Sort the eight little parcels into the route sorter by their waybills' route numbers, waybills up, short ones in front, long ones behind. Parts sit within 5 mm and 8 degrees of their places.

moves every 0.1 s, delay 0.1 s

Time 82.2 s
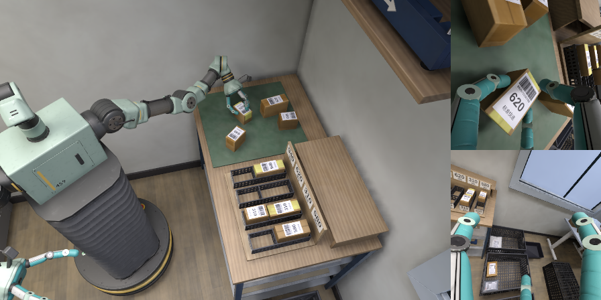C556 R403707291593535490487504401142t500418647i571541647m429541647e304735273 L522806518546567442541426447056t500533647i534484648m468483647e454768495

L498498500i491496499m506497500
L498494500i490497499m507498499
L498487500500499500500i489498498
L498475499500498500500i489499498m508500498
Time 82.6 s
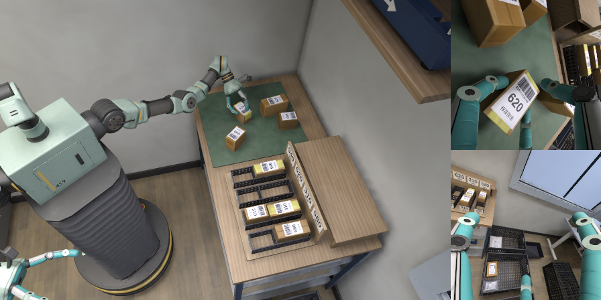C556 R403707291593535490487504401142t500418647i571541647m429541647e304735273 L522805518546567442541426447058t500534647i533480648m467479648e454768495

L498462494500495500500i489501497m509502498
L499451485500491500500i489503497m510503497
L499446473500487500500i488503497m511504497
L499446459500484499500i488504497m512504497
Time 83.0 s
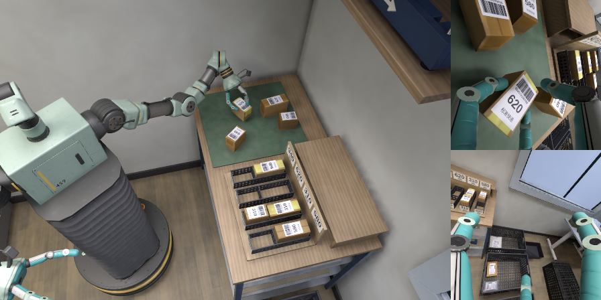C556 R403707291593535490487504401142t500418647i571541647m429541647e304735273 L522793515550568446546426450058t500534647i532479648m466480647e453773492

L499451447499483499500m513504497
L500458438499483499500i487505497m514504497
L500465433499483499500i487505496m515505496
L500472430499483499500i486505496m515505496
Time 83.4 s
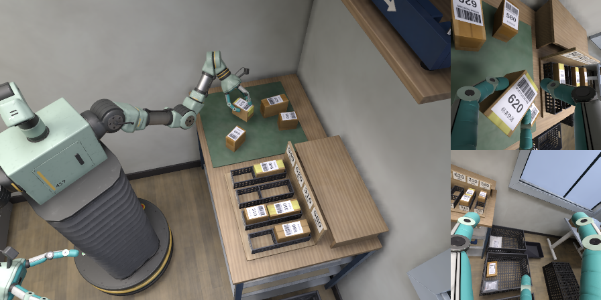C556 R403707291593535490487504401142t500418647i571541647m429541647e304735273 L523780498560568457554426460056t500534647i532481647m467481647e453783481

L500477429499482499500m516505496
L500481428499482499500i485504496
L500483427499482500500i484504496m517504496
L500485427499483500500e502515454
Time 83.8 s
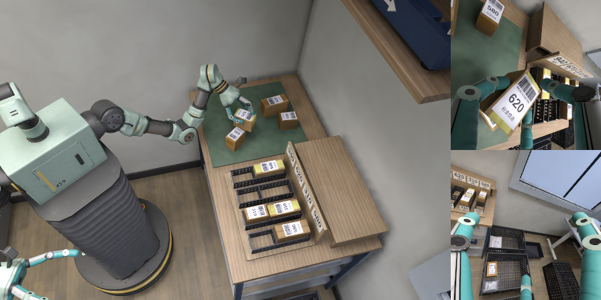C556 R403707291593535490487504401142t500418647i571541647m429541647e304735273 L523774476567567470561426471055t500534647i532483647m468483647e454790466

L500487426499483500500i483504495m518504495e501513457
L500489427499483499500i482503495e500511459
L501492426499482499500m519504495e501509457
L501494426499482499500i481503495e501507453
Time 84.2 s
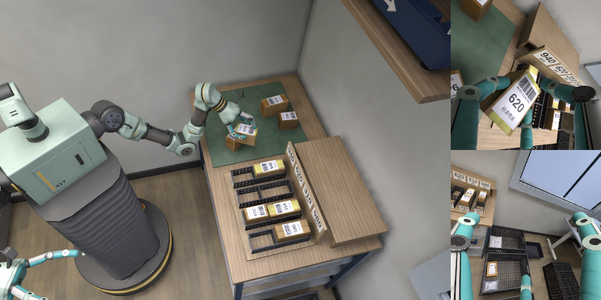C556 R403707290593535490487504401142t500418647i571541647m429541647e304735273 L524771453572567483565426483055t500534647i532483647m468483647e454794453

L501498426499482499500m520504495e500505445
L501502427499482499500i480503494e496504427
L501508428499483500500i479503494m521504494e488505416
L500514429500483500500e479505414
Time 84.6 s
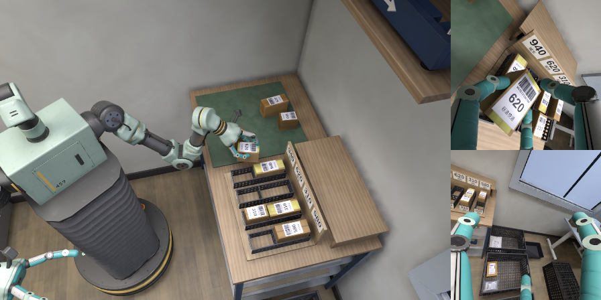C556 R403707290593535490487504401142t500418647i571541647m429541647e304735273 L525772431574567497567426497055t500534647i532483647m468483647e454796434

L500520432500483500500i478503494m522504494e473506426
L500526437500483499500e470507443
L500529445500485499500i477503493m523504493e471508460
L500531458500487499500e475508476
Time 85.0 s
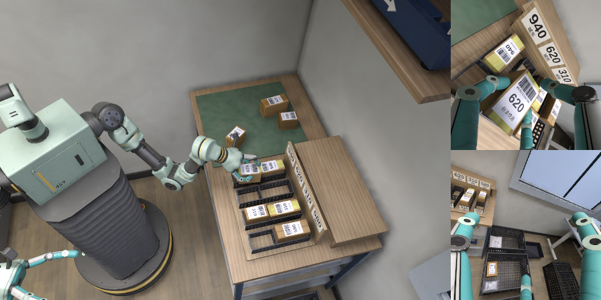C556 R403707290593535490487505401142t500418647i571541647m429541647e304735273 L526780411573567511567426509055t500534647i532483647m468483647e445798414

L500529472500491499500i476503493m524504493
L500524485500494500500i475503493
L500517493m525504493
L499510498i474504492m525504492
